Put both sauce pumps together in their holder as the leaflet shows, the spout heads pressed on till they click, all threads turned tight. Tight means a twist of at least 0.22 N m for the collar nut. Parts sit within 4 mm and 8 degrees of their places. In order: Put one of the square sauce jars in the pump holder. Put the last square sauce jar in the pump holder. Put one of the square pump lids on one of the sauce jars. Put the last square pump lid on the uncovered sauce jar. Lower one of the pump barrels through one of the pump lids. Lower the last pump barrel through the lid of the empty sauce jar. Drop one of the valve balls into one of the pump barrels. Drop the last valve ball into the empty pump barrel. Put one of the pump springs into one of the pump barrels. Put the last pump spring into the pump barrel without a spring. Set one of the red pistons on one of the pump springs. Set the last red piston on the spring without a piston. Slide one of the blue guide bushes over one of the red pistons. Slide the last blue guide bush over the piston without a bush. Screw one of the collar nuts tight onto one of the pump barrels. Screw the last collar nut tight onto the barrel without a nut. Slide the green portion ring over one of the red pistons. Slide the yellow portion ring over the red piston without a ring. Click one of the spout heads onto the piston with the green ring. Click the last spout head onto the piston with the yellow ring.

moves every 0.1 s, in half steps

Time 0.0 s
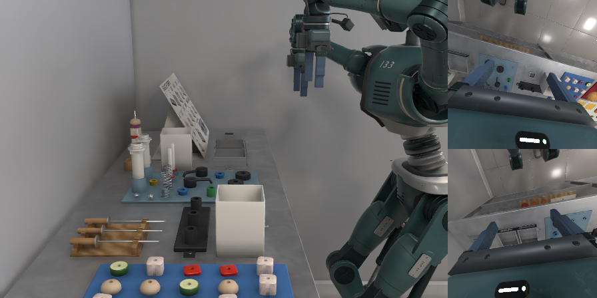C516 R561557617500600500504500400110e573515691 L554539533500600501503501400110e601498475

hold
R500496500 L500496500
R500482500e500482500 L500482500e500482500
R500466500e500464500 L500466500e500464500
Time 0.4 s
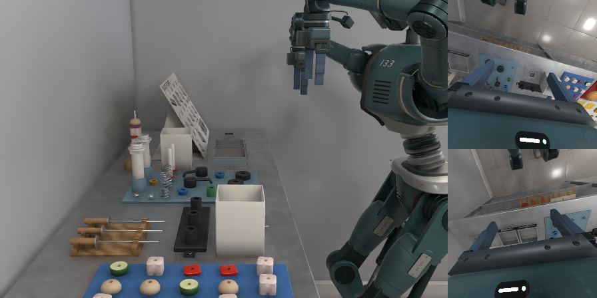C516 R561555617500600500504500400110e573514691 L554537533501600501503501400110e601497475

R500452500e500452500 L500452500e500452500
R500446500e501452499 L500446500e500452503
R500446500e501454499 L500446500e500454503
R500456500e500458500 L500456500e500458500
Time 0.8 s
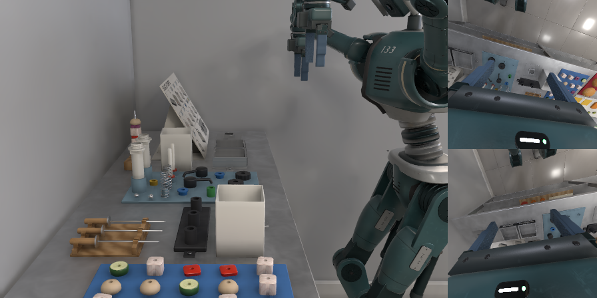C516 R561544617500600500504500400110e573504691 L554526533501600501503501400110e601487475

R500458500e500458500 L500458500e500458500
R500460500e500458500 L500460500e500458500
R500460500e500458500 L500460500e500458500
R500470500e499462501 L500470500e500462497
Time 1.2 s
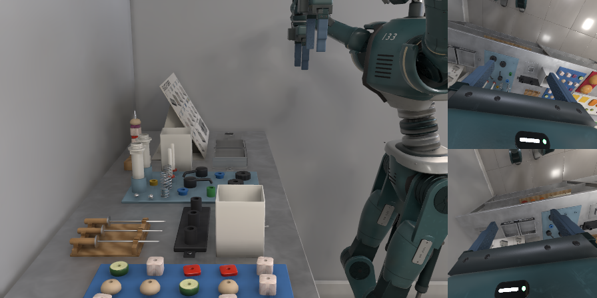C516 R561536617500600500504500400110e573495691 L554518533500600501503501400110e601478475

R500484500e499476501 L500484500e499476496
hold
hold
hold
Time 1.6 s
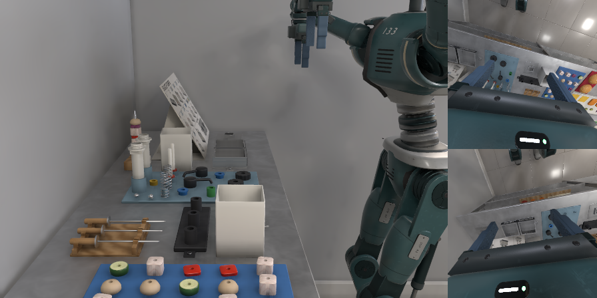C516 R561535617500600500504500400110e573492691 L554517533501600501503501400110e601475475

hold
hold
R500500500 B502502502
B504507505
B508513508
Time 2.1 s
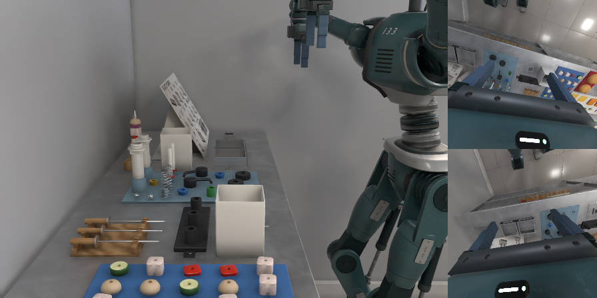C516 R560535616500600500505500400110e572492690 L554516531500600500504500400110e600475474

B511518512
B515523515
B517528518
B520532521
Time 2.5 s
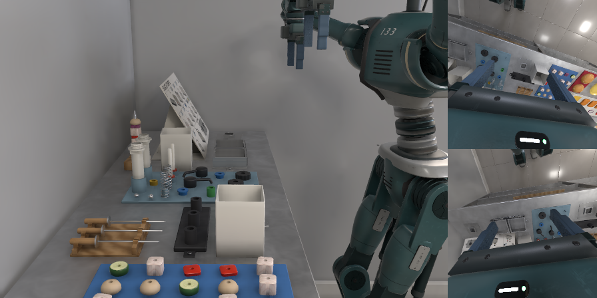C516 R553535601500600500509500400110e562492678 L550516516500600500509500400110e600475463

B521534523
B522536524
B523538525
B524539526
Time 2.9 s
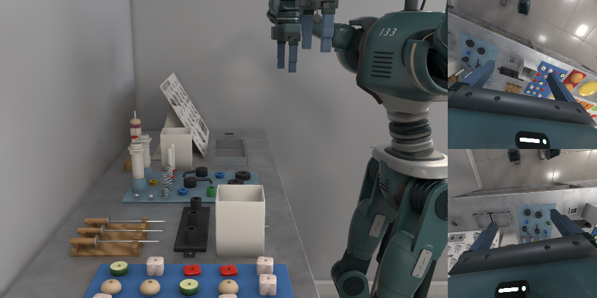C516 R543535579500600500516500401110e548492656 L547516494500600501516501401110e600475445

B524539526
B523538525
B521535524
B520532522
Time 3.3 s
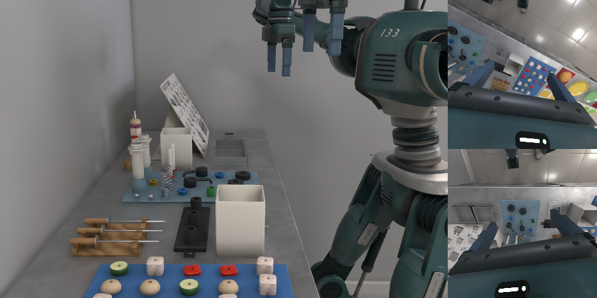C516 R536535555500600501524501403110e534492633 L545517471500600501523501403110e602475426

B518529519
B516525516
B512520513
B509515510
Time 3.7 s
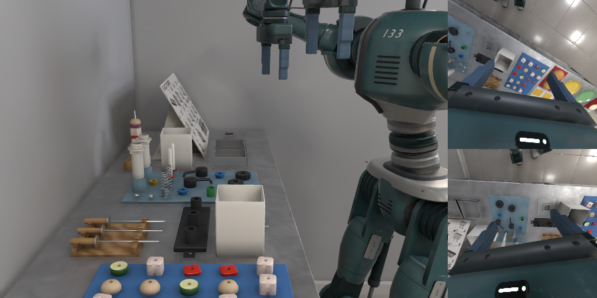C516 R531535540500600501528501404110e526492617 L545517456500600501527501404110e604475413

B506509507
B503504503
hold
hold
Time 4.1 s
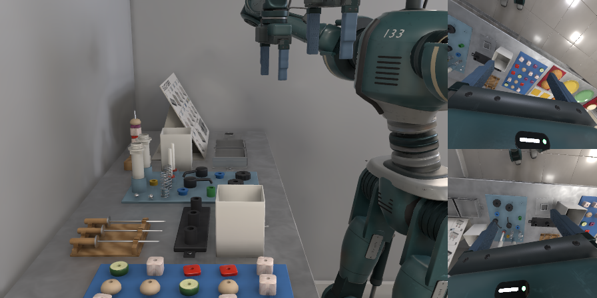C516 R531535538500600500529500404110e524492613 L545517454500600501528501404110e604475410

hold
hold
hold
hold
hold
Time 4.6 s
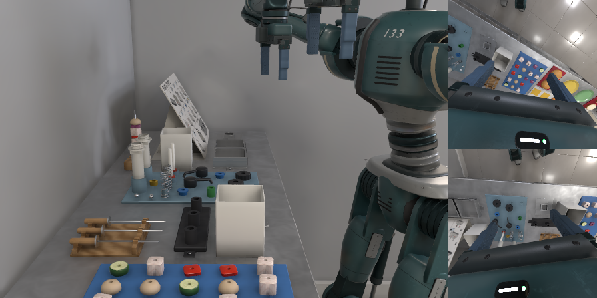C516 R531535538500600500529500404110e524492613 L545517454500600501528501404110e604475410

R500518500 L506500486
R499540499 L513500467
R499570496 L522500442
R499590490 L529500422
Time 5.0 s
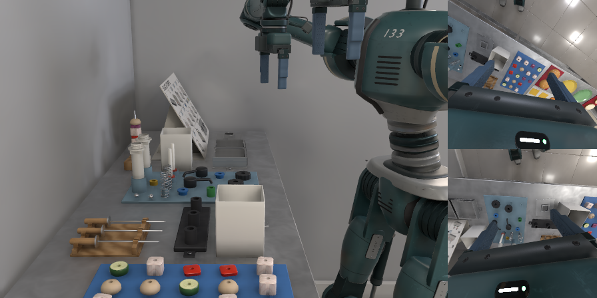C516 R531542538500600500529500404110e523496613 L548516448500600501528501404110e608478407

R495604480500502500500e480542481 L534500409
R491606470500504500500e477538469 L535500405
R485598451500508500500 L532500414
R479584435500510500500 L529500428
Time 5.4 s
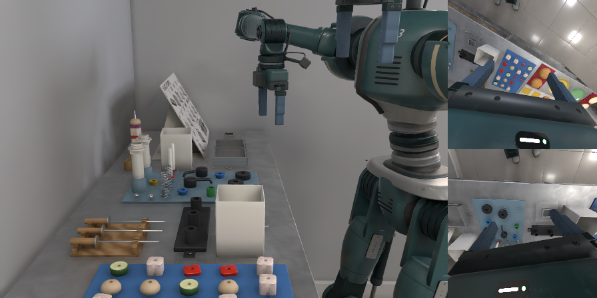C516 R529564531500600501526500403110e518504606 L554517429500600501528501404110e618488400

R471562415500510500500 L521500449
R467540402499512501500 L513500467e519510497
R465518394499514501500 L505500485
R464506392499514501500
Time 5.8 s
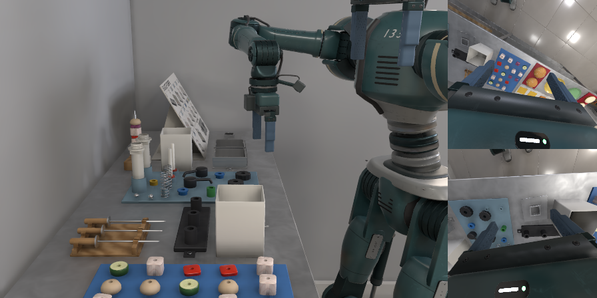C516 R522573512501600501517501401110e513509587 L557517421500600501528501404110e623491399

R462498391499514501500
R462494391499516501500
R464492389499516501500
R465494391499514501500
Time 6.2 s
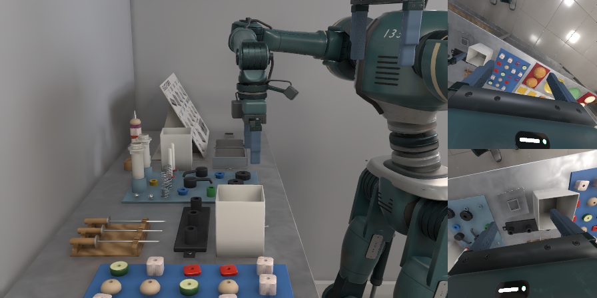C516 R515573490500600501506501400110e514511565 L557517422500600500528500404110e622491399

R467498402499512501500
R472504417499510501500
R481512444499508501500
R489514467
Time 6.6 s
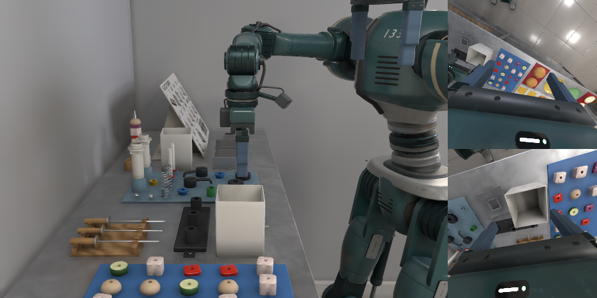C516 R510574473500600501499501400110e520514548 L557517421500600501528500404110e622491399

R495510486
hold
R500500500
hold
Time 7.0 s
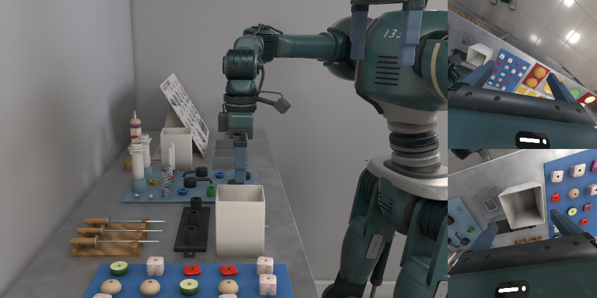C516 R509576471500600500498500400110e521515546 L557517422500600501528500404110e622491399

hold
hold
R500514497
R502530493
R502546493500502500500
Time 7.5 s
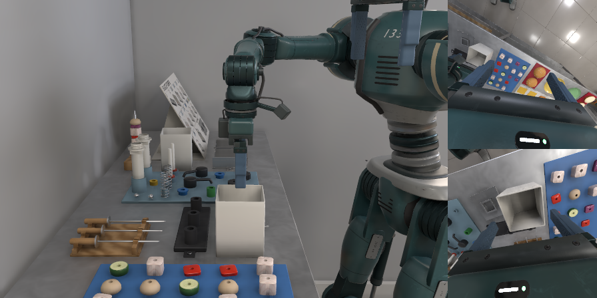C516 R509580470500600500498500400110e521517545 L557517422500600501528500404110e622491399

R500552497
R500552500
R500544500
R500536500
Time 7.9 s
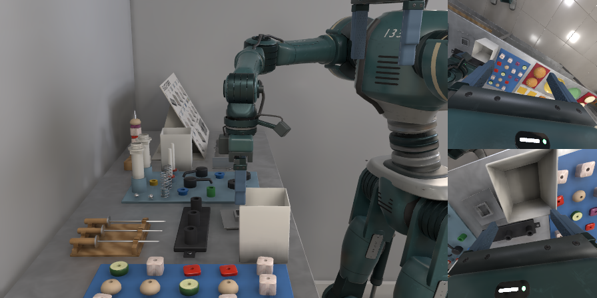C516 R509587469500600499497499400110e521521544 L558516422500600501528500404110e622491399

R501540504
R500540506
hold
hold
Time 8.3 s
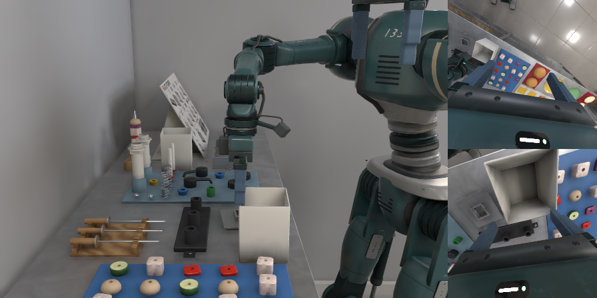C516 R509588469499600493497493400110e520522546 L558516422500600500528500404110e622491399

hold
R501534510
R502522509
R501508507
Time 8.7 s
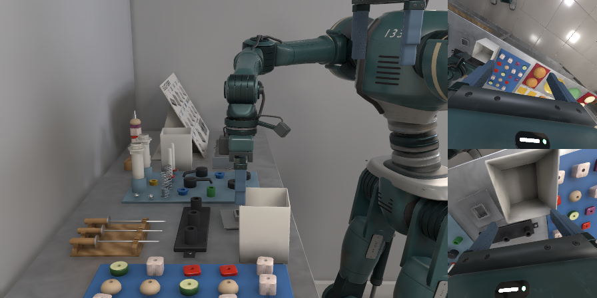C516 R509588469499600493497493400110e520522547 L558516422500600500528500404110e622491399

R503490503
R509472498513500499500
R525466488511500498500
R542474483511500498500
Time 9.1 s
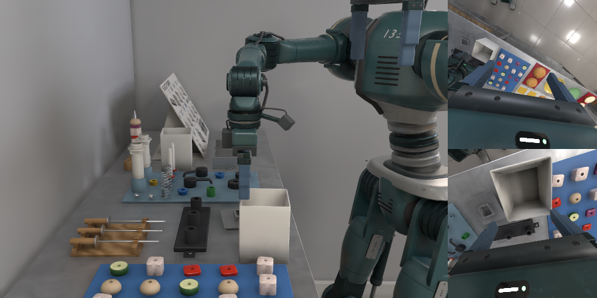C516 R512583468501600501498501400110e522520543 L557517422500600501528500404110e622491399

R550494481510500499500
R548506481508502500500
R533514489507502499500
R519516494
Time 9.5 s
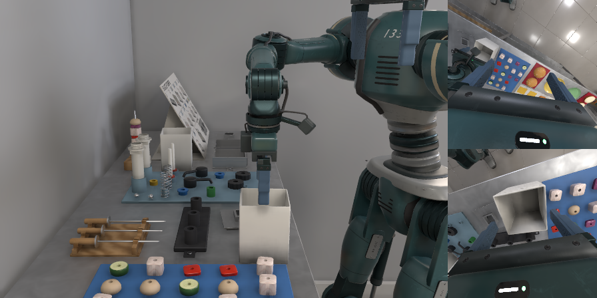C516 R520584465501600506497506400110e526520536 L557517422500600501528500404110e622491399

R507512499 L500500500
hold
hold
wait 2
R500504500496500501500
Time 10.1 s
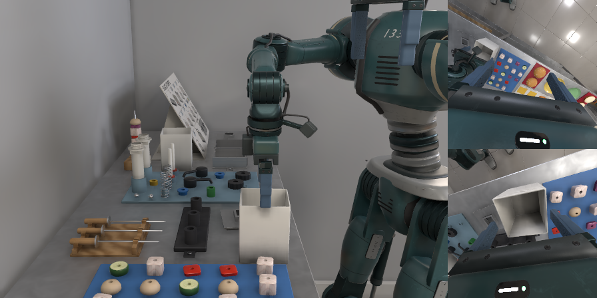C516 R521585464501600507497507400110e527520536 L557516422500600501528500404110e622491399

R501508501493502501500
R501510501491504502500e488496516
R501512499491504502500
R500520497
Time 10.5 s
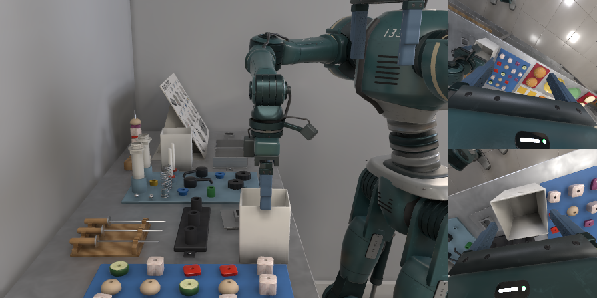C516 R522587464500600501494501400110e525520539 L557516422500600501528500404110e622491399

R500528500497500500500
R500526500
R499520501
R500512500
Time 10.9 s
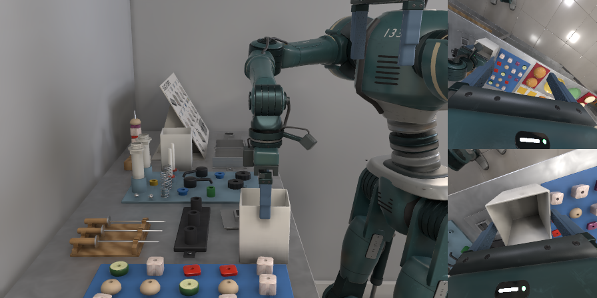C516 R521592464500600500495500400110e525523539 L557517422500600501528500404110e622491399

hold
hold
hold
R500500500500500500484
hold
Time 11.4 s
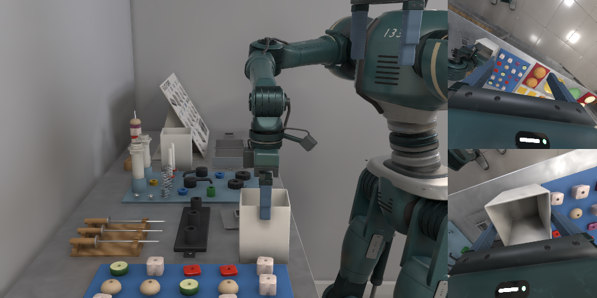C516 R521593464500600500495500400103e525523539 L557517422500600501528500404110e622491399

hold
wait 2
R500500500500500500493
R500492500500500500504
R500476500
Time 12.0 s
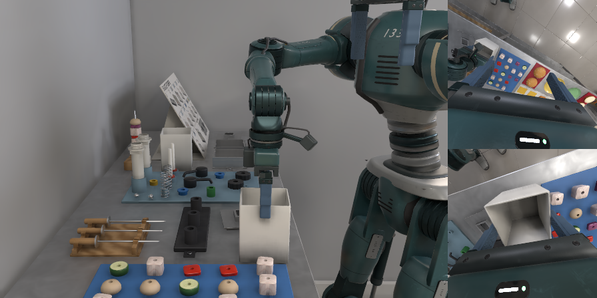C516 R521592464500600500495500400099e525523539 L557517421500600501528500404110e622491399

R500458500
R500448503
R499450514500504500500
R497460538500510500500
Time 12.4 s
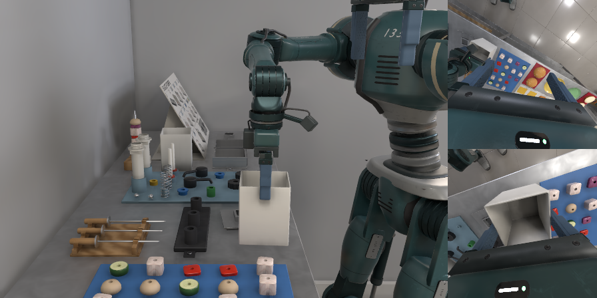C516 R521582466500600500493500400099e523518541 L557517421500600501528501404110e622491399

R493472566500516500500
R490480593500520500500
R490484607500524500500
R491488614501526499500
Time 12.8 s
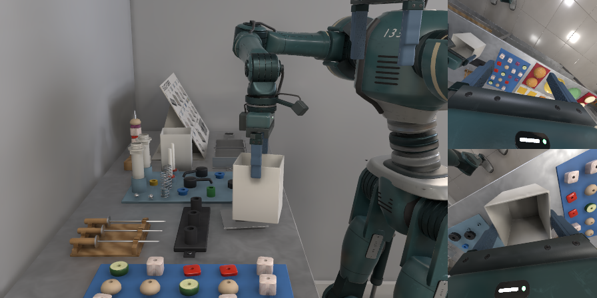C516 R519578486499600499478499402099e516513558 L557517422500600501528501404110e622491399

R491492614501526499500
R491494614501526499500
R489492616501526499500e494484612
R489494616501526499500e502486615
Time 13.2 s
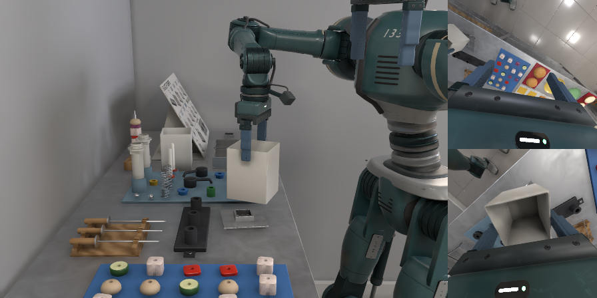C516 R517576509499600500460500408099e513510582 L557517422500600501528501404110e622491399

R489496616501526499500e511488612
R489496616500526500500
R489494616500526500500
R489494616501526499500
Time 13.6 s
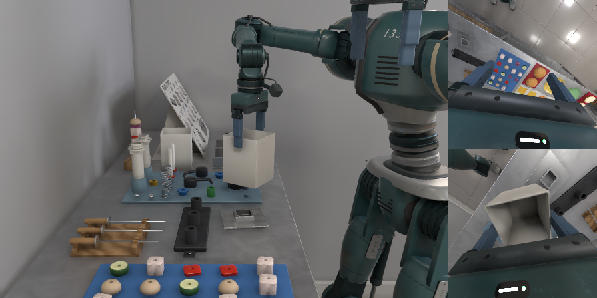C516 R515575533499600499444499417099e517509606 L557517422500600501528501404110e622491399

R489496616501526499500
R491498614501526499500
R491496614503526500500e564504602
R489496613501526501500e572504597
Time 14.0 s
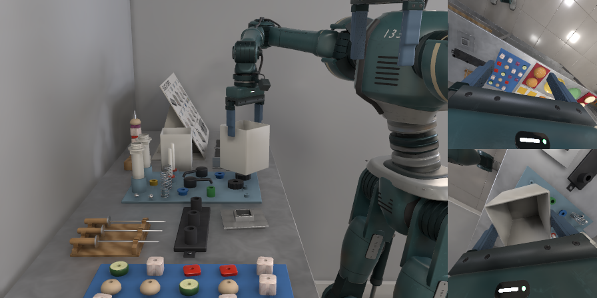C516 R513575557499600500430500429099e528510628 L557517422500600501528501404110e622491399

R489496613500526500500
R489496616501526499500
R489496616501526499500
R489496613501526501500
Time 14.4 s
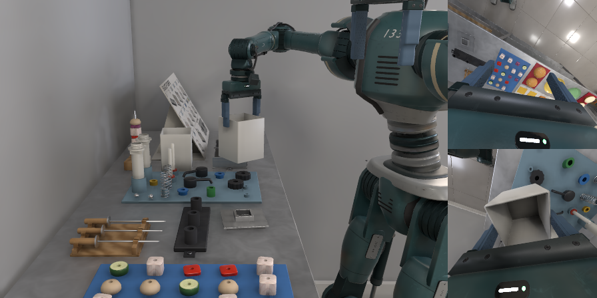C516 R511574578500600500419500442099e546514645 L557517422500600501528501404110e622491399

R489496613501526501500
R488496614501524499500
R488498614501526499500
R489498613500526500500
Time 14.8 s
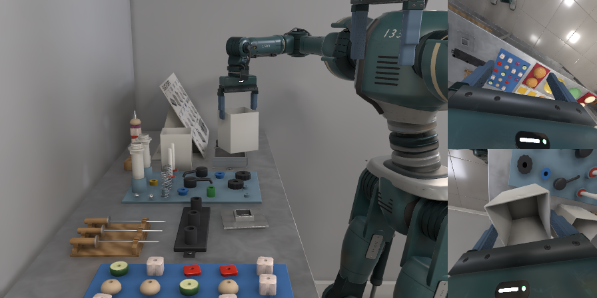C516 R509574601500600500409500457099e563519654 L557517422500600501528501404110e622491399

R491498614501526501500
R489498616503526500500
R488500614503526500500e542516507
R489500613500526500500e535518506
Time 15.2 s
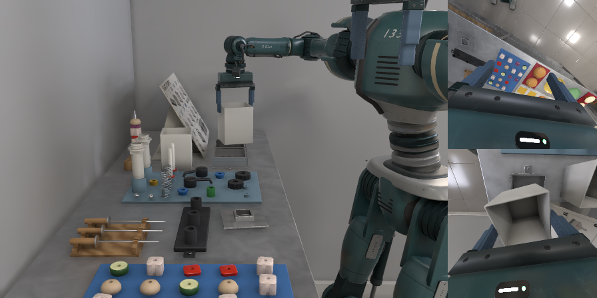C516 R506573628499600501403500477099e575523658 L557517422500600501528501404110e622491399

R489502613500524500500e528514504
R491504614501524499500e518508502
R491508603503524500500e510502502
R492512586501520501500e506502500
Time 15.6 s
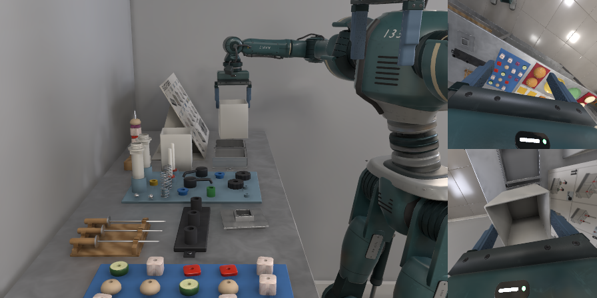C516 R505574648500600500400500493099e580525658 L557517422500600501528500404110e622491399

R493516561501514501500
R494520532
R500520511
hold
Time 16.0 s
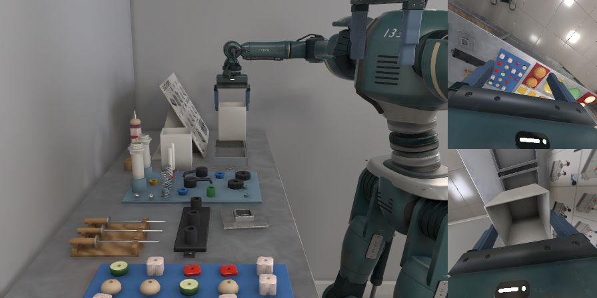C516 R504579657500600501400500499099e580525658 L557517422500600501528500404110e622491399

hold
R499498499500502500500
hold
hold
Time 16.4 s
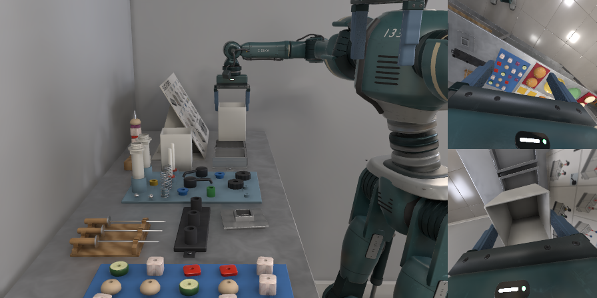C516 R504579657500600501400500500099e580525658 L557517422500600501528500404110e622491399

hold
R494500484503500497500
R489500470506500495500
R485502460509500492500
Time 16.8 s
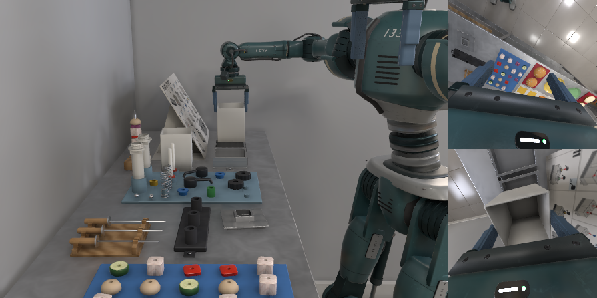C516 R502579653502600504400502500099e578524658 L557517422500600501528500404110e622491399

R485506460507500493500
R491512473504500496500
R498514489
R496510496
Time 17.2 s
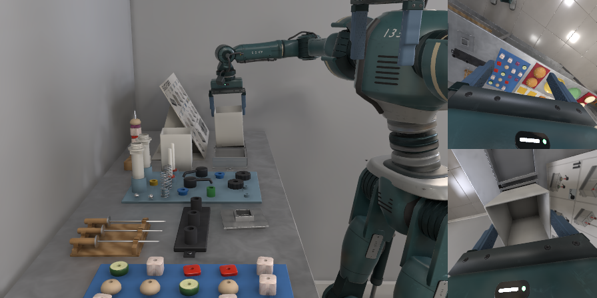C516 R501581648505600507400505500099e573522657 L557517422500600501528500404110e622491399

R492504491
R496504496497500503500
R501506501495500507500
R504508504491500511500
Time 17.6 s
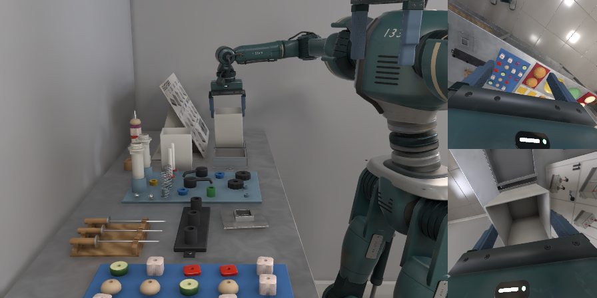C516 R500583648503600505400503500099e573522657 L557517422500600501528500404110e622491399

R505506506491500511500
R504506504
R503506503
R501506501
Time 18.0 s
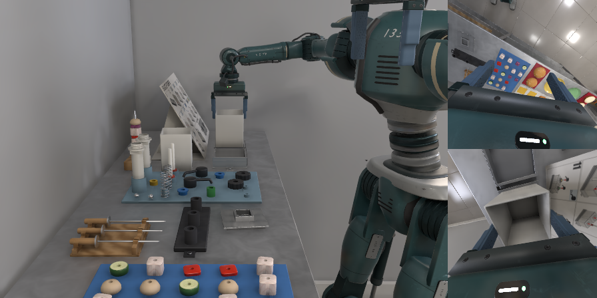C516 R501584649500600502400500500099e577523658 L557517422500600501528500404110e622491399

hold
hold
hold
R499508501
R500518503500502500500
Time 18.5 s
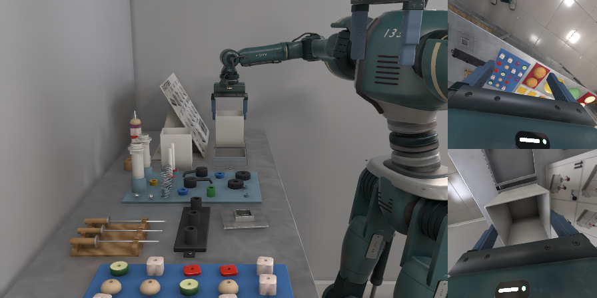C516 R501585649499600502400499500099e577523658 L557517422500600501528500404110e622491399

R500526503
R500524500
R500518500
R500512500
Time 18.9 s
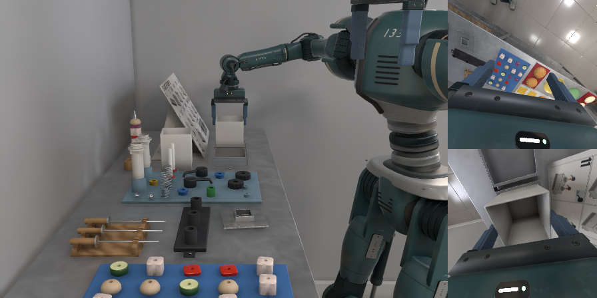C516 R501590649500600502400500501099e576523658 L557517422500600501528500404110e622491399

hold
hold
R500502500500500500510
hold
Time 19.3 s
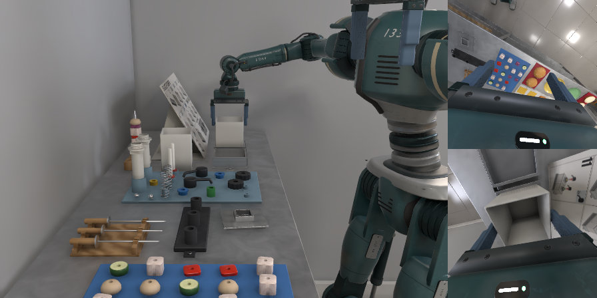C516 R501591649500600501400500501109e576523658 L557517422500600501528500404110e622491399

hold
hold
R500496500
R500482500
R499466499
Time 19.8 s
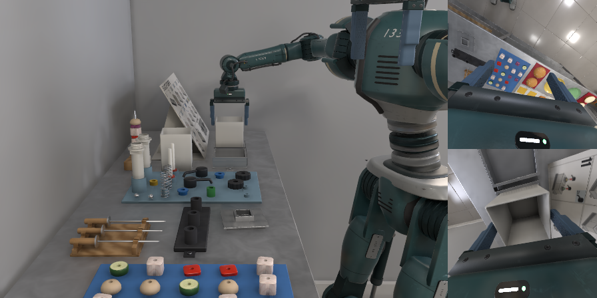C516 R501590649500600501400500501109e576523658 L557517422500600501528500404110e622491399

R492456491
R478454479
R458462454500496500500
R441472432499496499500
